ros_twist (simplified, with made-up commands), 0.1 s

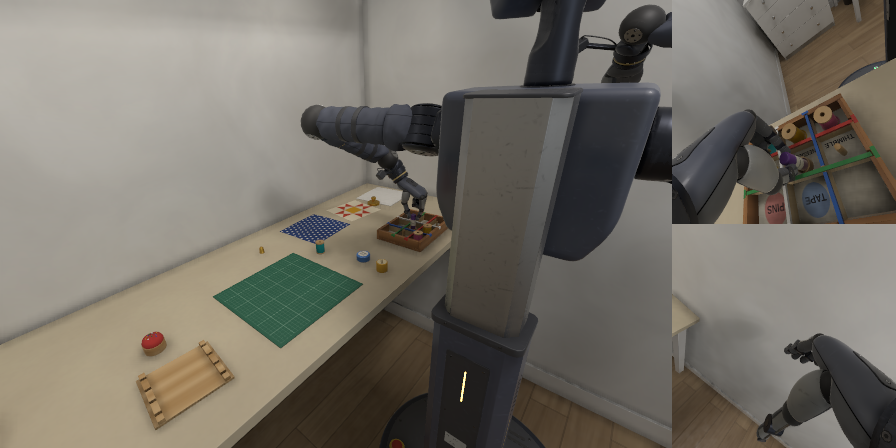R 500 -60 402, 0 0 -100, 99 15 0, 96, tips 15 -12 123, 21 106 124, 4 106 125, -13 107 122, -28 104 102. L 311 379 72, 2 0 -100, -18 98 -1, 6, tips 15 -31 124, 16 -60 125, 7 -45 62, -10 -43 56, -22 -41 51. Base. Camera -635 -127 542, 66 62 -42, 66 -75 -6

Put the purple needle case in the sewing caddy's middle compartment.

right_twist: {linear: {x: 0.000, y: 0.000, z: 0.000}, angular: {x: 0.00, y: 0.00, z: 0.00}}
right_gripper: {position: 0.096}
right_thumb: {thumb_x: 0.000, thumb_y: 0.000, thumb_z: 0.000}
right_index: {index_x: 0.000, index_y: 0.000, index_z: 0.000}
right_middle: {middle_x: 0.000, middle_y: 0.000, middle_z: 0.000}
right_ring: {ring_x: 0.000, ring_y: 0.000, ring_z: 0.000}
right_little: {little_x: 0.000, little_y: 0.000, little_z: 0.000}
left_twist: {linear: {x: 0.000, y: 0.000, z: -0.019}, angular: {x: 0.00, y: 0.00, z: 0.00}}
left_gripper: {position: 0.000}
left_thumb: {thumb_x: 0.000, thumb_y: 0.000, thumb_z: 0.000}
left_index: {index_x: 0.000, index_y: 0.000, index_z: 0.000}
left_middle: {middle_x: 0.000, middle_y: 0.000, middle_z: 0.000}
left_ring: {ring_x: 0.000, ring_y: 0.000, ring_z: 0.000}
left_little: {little_x: 0.000, little_y: 0.000, little_z: 0.000}
cmd_vel: {linear: {x: 0.000, y: 0.000}, angular: {z: 0.00}}
